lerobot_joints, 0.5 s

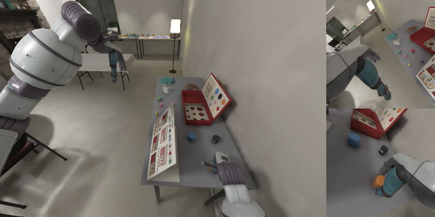R joints -11 12 1 136 -10 -84 36, 406 -295 41, 0 0 -100, 86 -51 0, 45, tips 22 24 153, 30 90 155, 6 90 154. L joints 77 49 -38 111 56 -101 42, 687 266 496, 0 0 -100, -100 0 0, 119, tips 21 13 152, 30 -130 154, 6 -130 154. Torso joints 554. Base. Head 3 41. Camera 132 4 741, 75 3 -66, 5 -100 0
{"right_j1.pos": -10.8, "right_j2.pos": 11.8, "right_j3.pos": 0.7, "right_j4.pos": 135.7, "right_j5.pos": -10.2, "right_j6.pos": -84.0, "right_j7.pos": 35.7, "right_grip.pos": 38, "right_thumb_x.pos": 21.9, "right_thumb_y.pos": 24.5, "right_thumb_z.pos": 153.1, "right_index_x.pos": 29.5, "right_index_y.pos": 89.6, "right_index_z.pos": 154.6, "right_middle_x.pos": 6.1, "right_middle_y.pos": 89.7, "right_middle_z.pos": 154.3, "left_j1.pos": 76.7, "left_j2.pos": 48.6, "left_j3.pos": -38.4, "left_j4.pos": 111.2, "left_j5.pos": 56.3, "left_j6.pos": -100.8, "left_j7.pos": 41.8, "left_grip.pos": 100, "left_thumb_x.pos": 21.4, "left_thumb_y.pos": 13.5, "left_thumb_z.pos": 151.9, "left_index_x.pos": 30.0, "left_index_y.pos": -129.6, "left_index_z.pos": 153.6, "left_middle_x.pos": 5.8, "left_middle_y.pos": -130.1, "left_middle_z.pos": 154.5, "t1.pos": 553.7, "forward.pos": 0.0, "left.pos": 0.0, "turn_left.pos": 0.0, "pan.pos": 2.6, "tilt.pos": 41.5}

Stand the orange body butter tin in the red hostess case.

{"right_j1.pos": -10.8, "right_j2.pos": 11.8, "right_j3.pos": 0.7, "right_j4.pos": 135.7, "right_j5.pos": -10.2, "right_j6.pos": -84.0, "right_j7.pos": 35.7, "right_grip.pos": 21, "right_thumb_x.pos": 21.7, "right_thumb_y.pos": 30.2, "right_thumb_z.pos": 152.8, "right_index_x.pos": 29.7, "right_index_y.pos": 83.7, "right_index_z.pos": 154.3, "right_middle_x.pos": 5.6, "right_middle_y.pos": 85.8, "right_middle_z.pos": 154.0, "left_j1.pos": 76.7, "left_j2.pos": 48.6, "left_j3.pos": -38.4, "left_j4.pos": 111.2, "left_j5.pos": 56.3, "left_j6.pos": -100.8, "left_j7.pos": 41.8, "left_grip.pos": 100, "left_thumb_x.pos": 21.3, "left_thumb_y.pos": 13.5, "left_thumb_z.pos": 151.9, "left_index_x.pos": 30.0, "left_index_y.pos": -129.6, "left_index_z.pos": 153.6, "left_middle_x.pos": 5.8, "left_middle_y.pos": -130.1, "left_middle_z.pos": 154.5, "t1.pos": 553.7, "forward.pos": 0.0, "left.pos": 0.0, "turn_left.pos": 0.0, "pan.pos": 2.6, "tilt.pos": 41.5}
